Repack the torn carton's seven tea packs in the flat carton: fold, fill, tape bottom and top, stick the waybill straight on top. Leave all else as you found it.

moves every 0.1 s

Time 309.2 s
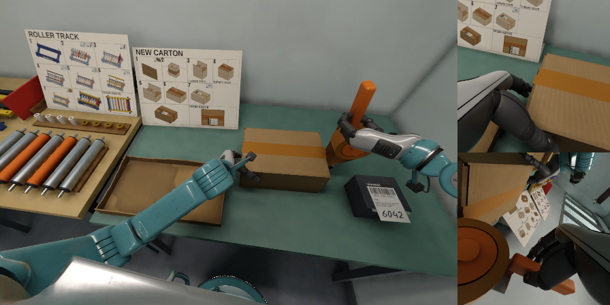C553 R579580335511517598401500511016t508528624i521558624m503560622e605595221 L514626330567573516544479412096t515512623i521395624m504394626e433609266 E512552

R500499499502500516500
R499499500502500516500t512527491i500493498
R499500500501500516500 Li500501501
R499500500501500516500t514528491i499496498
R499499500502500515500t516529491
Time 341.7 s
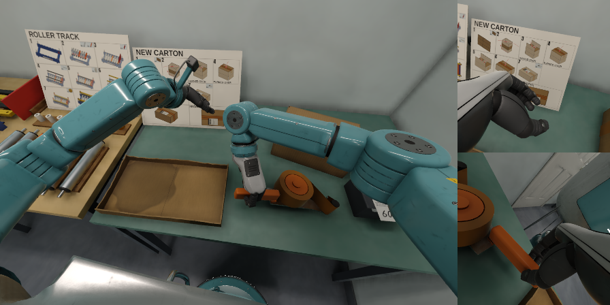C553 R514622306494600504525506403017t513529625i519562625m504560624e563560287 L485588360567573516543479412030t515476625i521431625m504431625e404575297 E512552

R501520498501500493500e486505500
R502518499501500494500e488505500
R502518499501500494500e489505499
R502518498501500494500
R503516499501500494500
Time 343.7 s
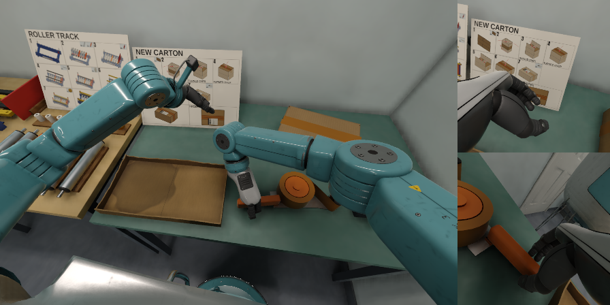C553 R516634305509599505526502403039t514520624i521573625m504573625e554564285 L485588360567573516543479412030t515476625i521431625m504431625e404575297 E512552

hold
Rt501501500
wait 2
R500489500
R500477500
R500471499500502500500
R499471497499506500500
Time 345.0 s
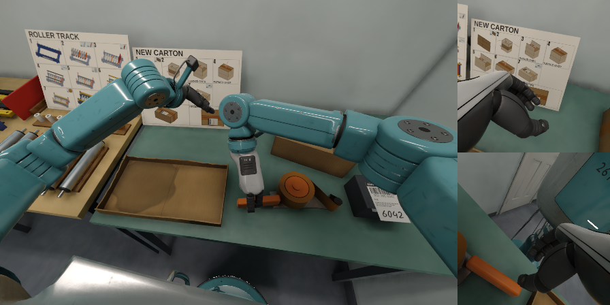C553 R515610300510599503503503400038t515520624i521573625m504573625e565553288 L485588360567573516543479412030t515476625i521431625m504431625e404575297 E512552

hold
hold
R500500500500500500500
R500500500
B499500500
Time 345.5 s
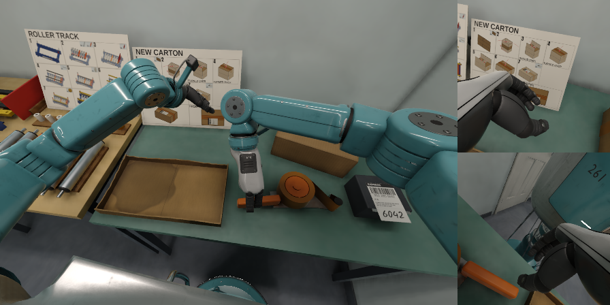C553 R515609300510600502500502400038t515520624i521573625m504573625e566552288 L485588360567573516543479412030t515476625i521431625m504431625e404575297 E512552

B493496497
B481490492
B468483488
B457477484
B452474482
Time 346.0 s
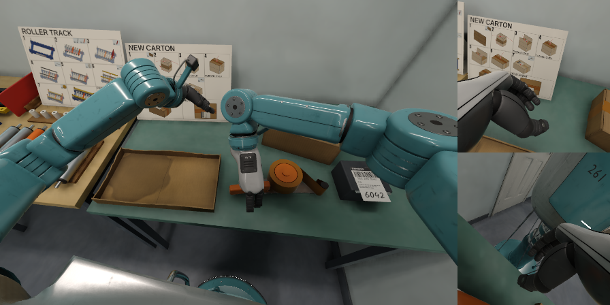C553 R515609300510600502500502400038t515520624i521573625m504573625e566552288 L485588360567573516543479412030t515476625i521431625m504431625e404575297 E512552

B452474481
B456476483
B464481486
B475487490
B488494495
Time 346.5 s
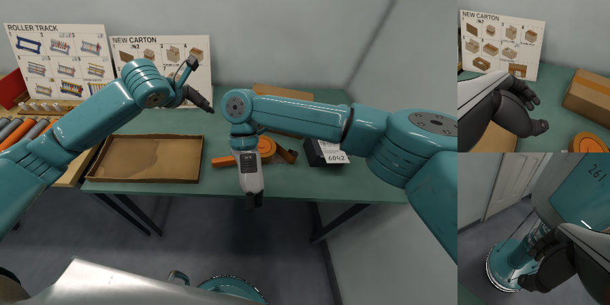C553 R515609300509600503500503400038t515520624i521573625m504573625e566552289 L485587360567573516543479412030t515476625i521431625m504431625e403575298 E512552

hold
hold
hold
hold
hold
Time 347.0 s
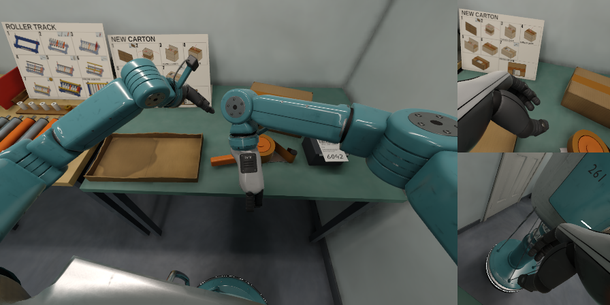C553 R515609300510600502500502400038t515520624i521573625m504573625e566552288 L485588360567573516543479412030t515476625i521431625m504431625e404575297 E512552

hold
R523494508511506497500t500501500i501499500
R546487515522513495500t500505500i501495500m500496500
R557484518527516494500
R556485519527516494500t500505500i500496500m500496500e554475483
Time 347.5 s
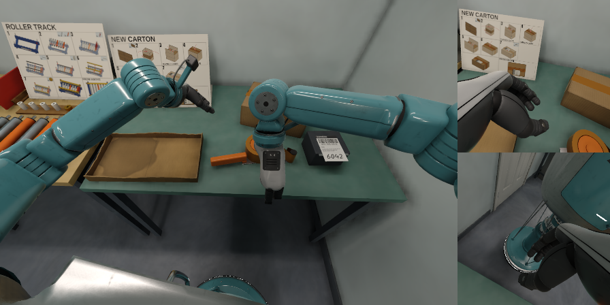C553 R528605304516596521489523403033t515523624i521570625m504572625e583545285 L485588360567573516543479412030t515476625i521431625m504431625e404575297 E512552

R554485519526515494500t500502500m501500500
R554485519526515494500t501509498i499493498m500497499
R554487519526515493500t500501500i500498500m500499500
R551490519525515493500t500507499i500495499m500497500
R545496518521513495500t499496501i500503501m500499501
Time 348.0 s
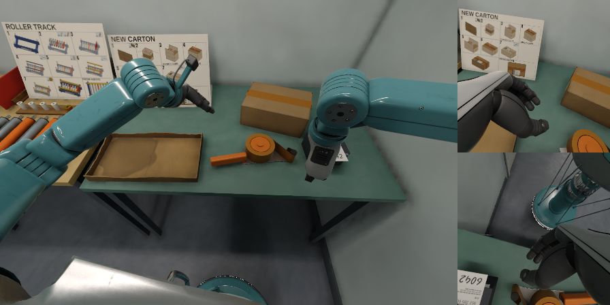C553 R561596317541570558469571436022t516529624i521564625m504568625e606536272 L485588360567573516543479412030t515476625i521431625m504431625e404575297 E512552

R538503516518510496500
R530512514513507496500i500504501
R522519512509505497500
R515527510505503499500e502512497
R510533508e499513500
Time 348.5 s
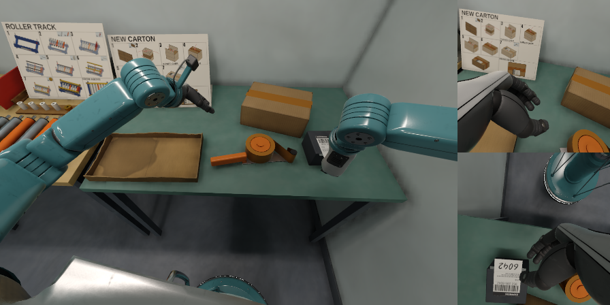C553 R576601324552554566467584457026t515526624i521567626m504567625e612540266 L485588360567573516543479412030t515476625i521431625m504431625e404575297 E512552

R507536507501500500500
R505534507
R503521504
hold
hold
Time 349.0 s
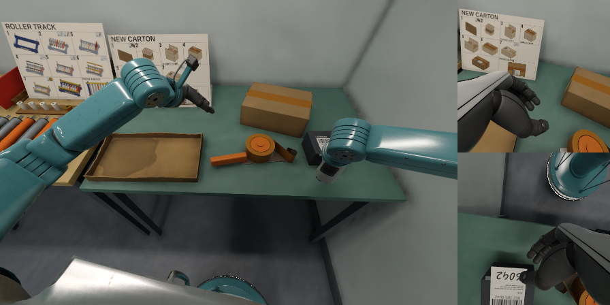C553 R579616327553553567467585458026t515526624i521567626m504567625e611547266 L485588360567573516543479412030t515476625i521431625m504431625e404575297 E512552

R499500500
E498499
E481494
E452485
E420474
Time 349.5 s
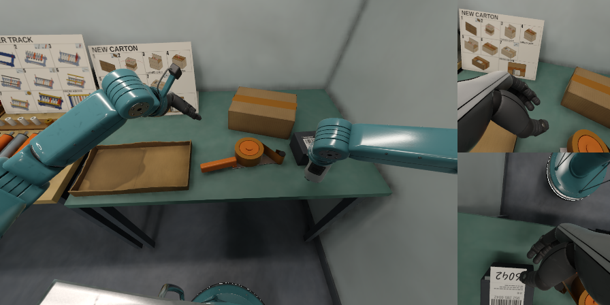C551 R566617335544553572472585455026t515526624i521567626m504567625e606548279 L469588356564573524554479418030t515476625i521431625m504431625e396575285 E505550

E400468
E398467
E417473
E449484
hold
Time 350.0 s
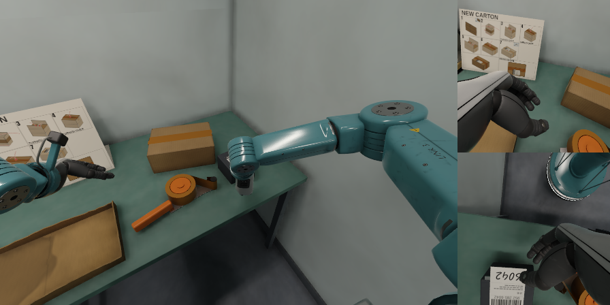C542 R513620352508553584495585447026t515526624i521567626m504567625e573551319 L417592330548573549584479449030t515476625i521431625m504431625e382579233 E479542

hold
hold
hold
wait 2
R500506509
R500511517
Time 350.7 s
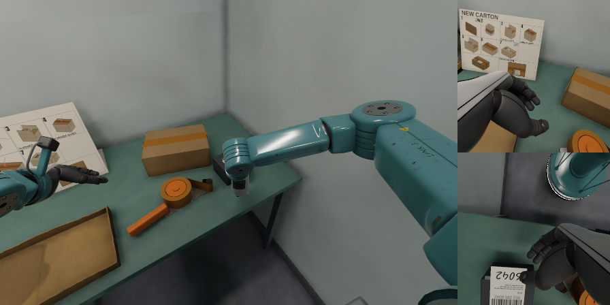C542 R511621354507553584495585447026t515526624i521567626m504567625e572551320 L415592328547573550585479451030t515476625i521431625m504431625e382579231 E479541

R500513520
R500511518
R501510516
R501509514
R501505508
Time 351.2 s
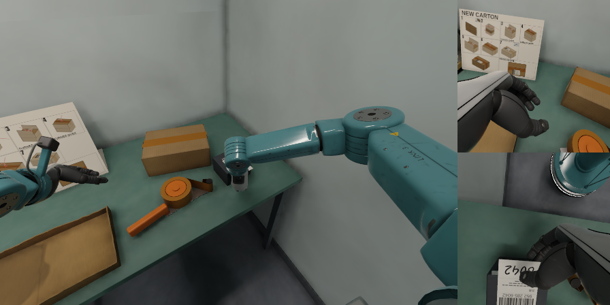C542 R512627363507553584495585447026t515526624i521567626m504567625e569554320 L415592328547573550585479451030t515476625i521431625m504431625e382579231 E479541

hold
R500500500
Rt500506500i500494500m500495500
hold
Ri500494500m500495500
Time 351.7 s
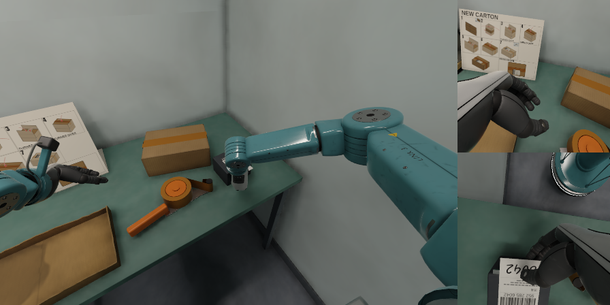C542 R512628364507553584495585447019t515530624i521563626m504564626e569554320 L415592328547573550585479451030t515476625i521431625m504431625e382579231 E479541

Rt500505500i500494500m500494500
Rt500504500i500494500m500495500
Rt500504500i500494500m500494500
Rt500505500i500493500m500494500
Rt500505500i500494500m500494500
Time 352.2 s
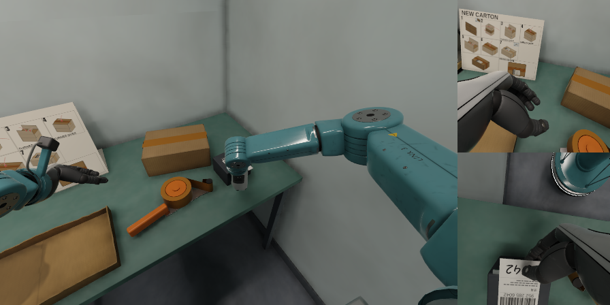C542 R512628364507553584495585447004t515536624i521555626m504556626e569554320 L415592328547573550585479451030t515476625i521431625m504431625e382579231 E479541

Rt500505500m500495500
Rt500501500i500496499m500499500
Rt501506498i499493498m500499499
Rt501511496i499491497m500498498
Rt502515495i499490496m500497498
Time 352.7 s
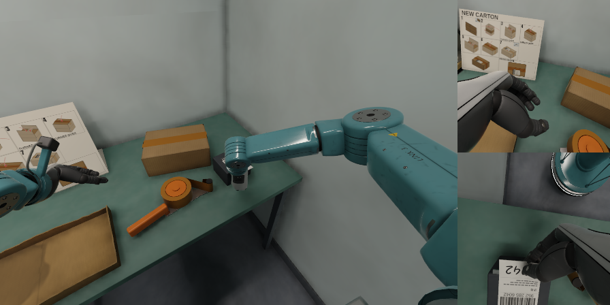C542 R512627364507553585495585447000t515538625i521551626m504551624e569554320 L415592328547573550585479451030t515476625i521431625m504431625e382579231 E479541

hold
Rt502515495i499490496m500497499
Rt501514495
Ri499491497
hold
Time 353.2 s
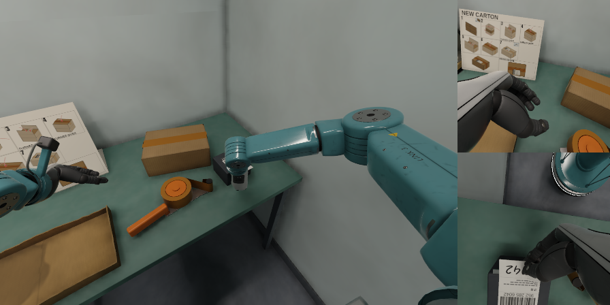C542 R512627364507553585495585447000t515539625i522550626m504550624e569554320 L415592328547573550585479451030t515476625i521431625m504431625e382579231 E479541

hold
R503497495
R506494491
R509491486
R508486488t503515495
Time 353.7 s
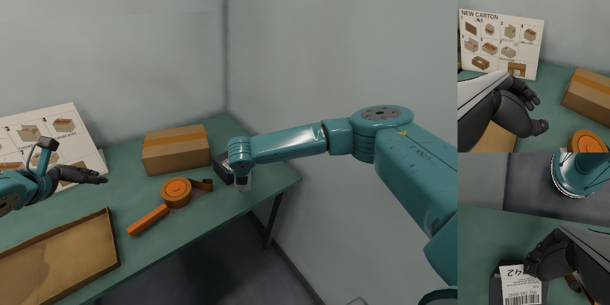C542 R514624360507553585495585447000t514540624i522548625m504550624e572553320 L415592328547573550584479451030t515476625i521431625m504431625e382579231 E479541

R506482491t503511496i498495498
R505479492t503508497i499496499
R505475492
R505473492e508483499
R505469494
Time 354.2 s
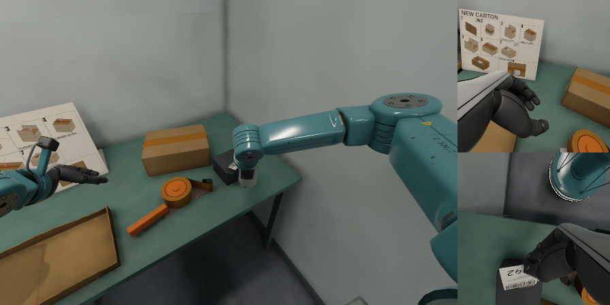C542 R517612355507553585495585447000t514540624i522548625m504550624e578547319 L415592328547573550585479451030t515476625i521431625m504431625e382579231 E479541

R504465494
R504461494
R503461495t503511496i499495498m501497498
R502475498t504512496m501496498
R501492500t504513496i499494498
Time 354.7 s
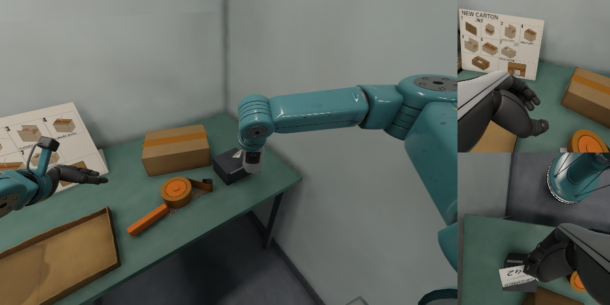C542 R519595353507553584495585447000t514540624i522548625m505550624e582538318 L415592328547573550585479451030t515476625i521431625m504431625e382579231 E479541

hold
hold
Rm500495497
hold
hold
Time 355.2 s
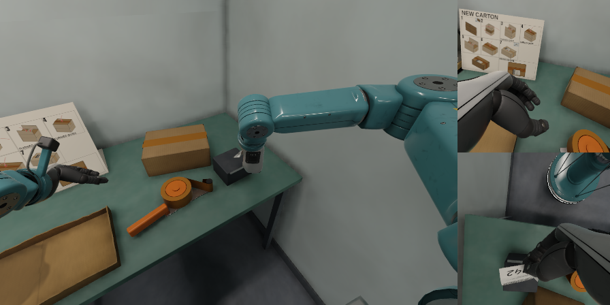C542 R519595353507553584495585447000t514541624i522549625m504550624e582538318 L415592328547573550585479451030t515476625i521431625m504431625e382579231 E479541

R499500501
hold
hold
hold
B504501500
B513504499
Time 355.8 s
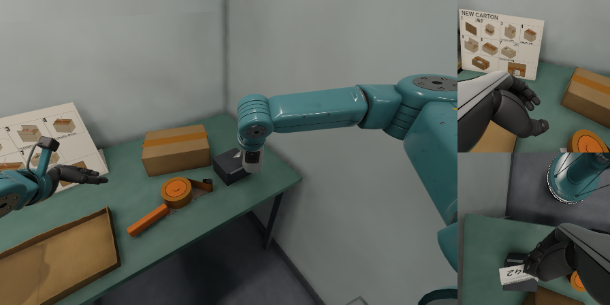C542 R518595354507553584495585447000t514541624i522549625m504550624e581539318 L415592328547573550585479451030t515476625i521431625m504431625e382579232 E479541

B525507497
B537511496
B547514496
Rt505512495 B554515495
B557516494
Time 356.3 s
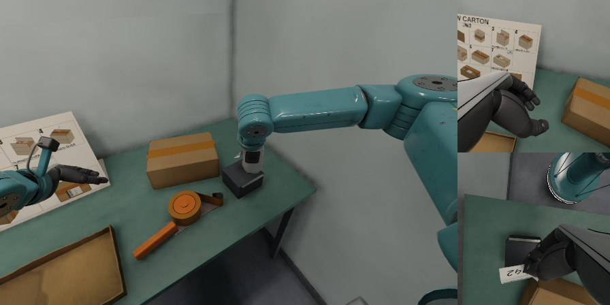C542 R519595353507553584495585447000t514541624i522549625m504550624e580539321 L415592328547573550585479451030t515476625i521431625m504431625e380579235 E479541

B557516494
B554515495
B548513495
B539511496
B528508497
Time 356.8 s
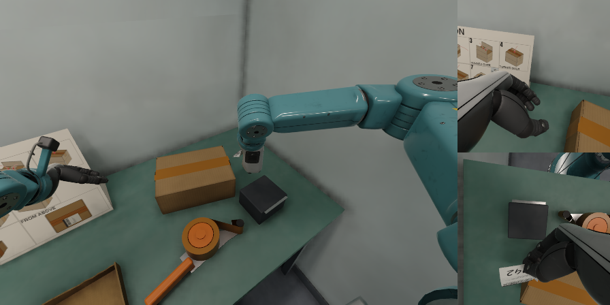C542 R519595353507553584495585447000t515541624i522549625m504550624e582538317 L415592328547573550584479451030t515476625i521431625m504431625e382579231 E479541

B515505498
hold
hold
hold
Rt505512496m500494497
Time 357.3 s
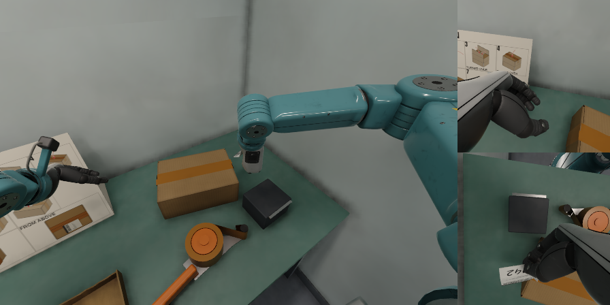C542 R518595353507553584495585447000t515541624i522549625m504550624e581538318 L415592328547573550585479451030t515476625i521431625m504431625e382579232 E479541

hold
hold
hold
R491501499500488500500 L508501505500508504500t500498500i500502500m500501500
R481502497500477500500 L516502510501516508500t500493498i500504499m500502499
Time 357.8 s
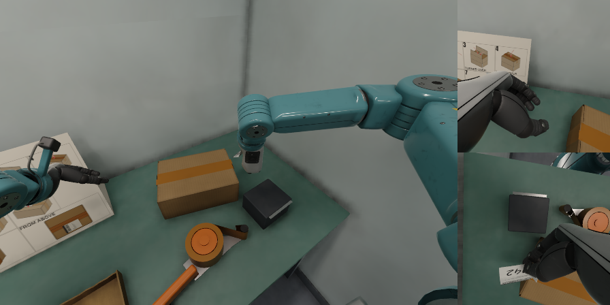C542 R518595353505553585496585447000t515541624i522549625m504549624e582539318 L415592328547573549584480450030t515476625i521431625m504431625e382579232 E479541

R477502497500473500500 L519501513501520510500t500497500i500502500m500501500
R477502497500472500500 L519501513501520510500t500501500
R477502498500472500500 L519501512502520509500t500503501
R478502498500472500500 L520502512502520509500
R477502498500472500500 L520501512501520510500
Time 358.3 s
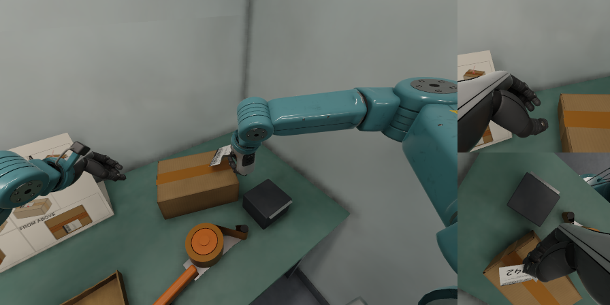C542 R503597352460553575525585453000t515541624i522549625m504548624e582540318 L427593335548582532560496420027t515474625i521433625m504432625e384577238 E479541

R477502499500472501500 L519501512501519510500
R477502500500472501500e497499501 L519501512501519509500
R477502499500471500500 L520502512501520509500
R476502499500471500500 L520502512502520509500
R477502499500474500500 L519502511502518509500
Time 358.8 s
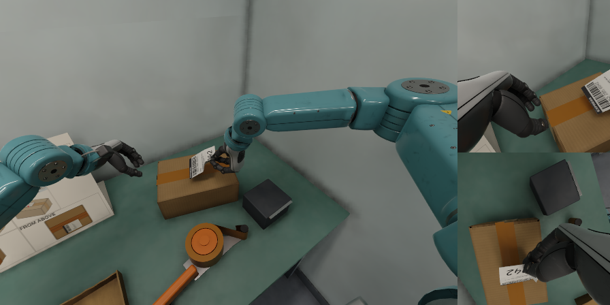C542 R490598350430553548544585470000t515541624i522549625m504548624e578540319 L436594340543589518530505405027t515474625i521433625m504432625e388574247 E479541

R486501500500484500500 L511500507501511506500
L504500502500504502500
hold
R500500500501500500500 L500500500
hold
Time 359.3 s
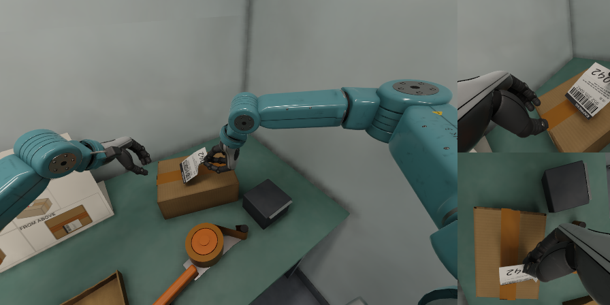C542 R485598350422553534549585479000t515541624i522549625m504548624e576541320 L440595342539591514517508402027t515474625i521433625m504432625e390572250 E479541

hold
hold
hold
R501500499
hold
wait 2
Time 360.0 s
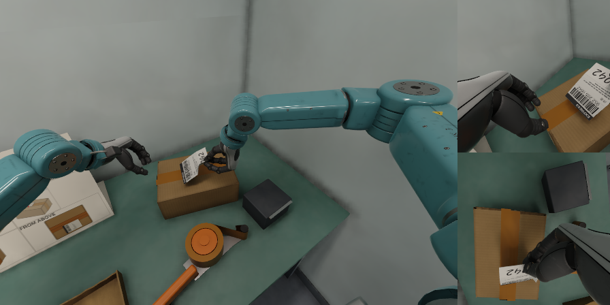C542 R485598350422553534549585479000t515541624i522549625m504548624e577541320 L440595342539591514517508402027t515474625i521433625m504432625e390572250 E479541

R499508499500499500500 L509509504
R498515498 L519517508500499500500e511506509
R498519498 L523520509
R499518499 L521518509
R502518500 L519517507
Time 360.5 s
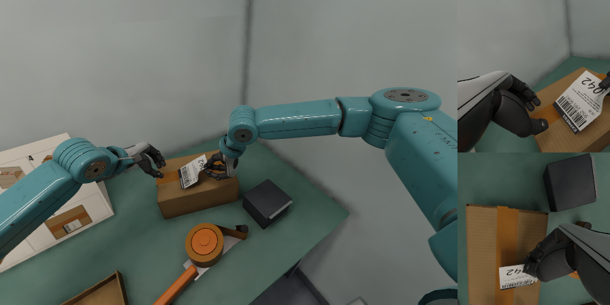C542 R485605349422553533549585480000t515541624i522549625m504548624e576544320 L449602345539591514518508402027t515474625i521433625m504432625e396575254 E479541

R504517501 L518516506
R505514501 L519515505
R505511501500499500500 L520514506
R503506501 L521513506
L520513506
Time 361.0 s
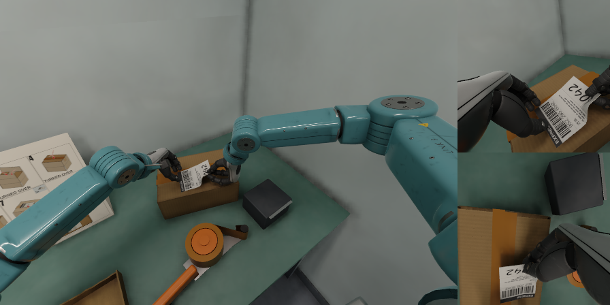C542 R487612349422553533549585480000t515541624i522549625m504548624e577548319 L459610349539591514518507402027t515474625i521433625m504432625e404580258 E479541

R500501500 L516513504
L511513503
L506513502
Rt506512496i498492497m501495497 L503513501
L501509500
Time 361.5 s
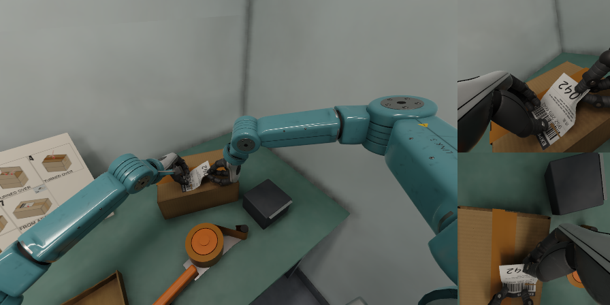C542 R487612349422553533549585480000t515540624i522549625m504548624e577548319 L465617350539591515518508402026t515474625i521433625m504433625e409583259 E479541

hold
hold
Rt504510497i499494498m501496498 L500504499
Rt501503499i500498499m500499499 Lt500499500
Rt500499500i500501500m500501500
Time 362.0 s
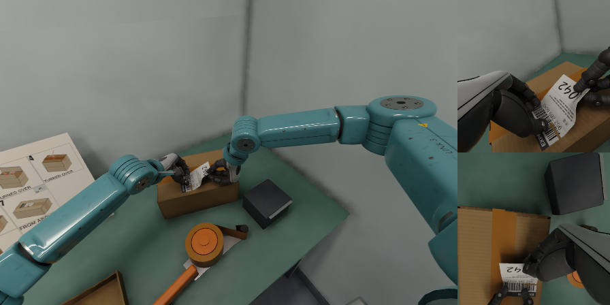C542 R487612349422553532549585480000t516539624i521549625m504548624e577548319 L465617350539591515518508402026t515474625i521433625m504433625e409583259 E479541

R500499500t500499500m500502500
Rt500499499i500506501m500503500 Lm499499502
Rt500499499m500503500
Rt501495500i500511501m499507501
Rt500491500i500517499m500510501
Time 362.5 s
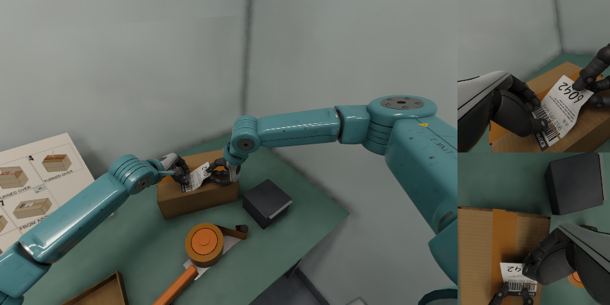C542 R487612350422553533549585480001t515536624i521552626m504553624e577548319 L465617350539591515518509402025t515473625i521433625m504434625e409583259 E479541

Rt500494500i500517497m500509501 Lm500498501
Rt500498500i500513497
Ri500505499 Lm500497501
Ri500497502m500501501 L499504500499499500500m499497502
Ri500494502 Lm499496502
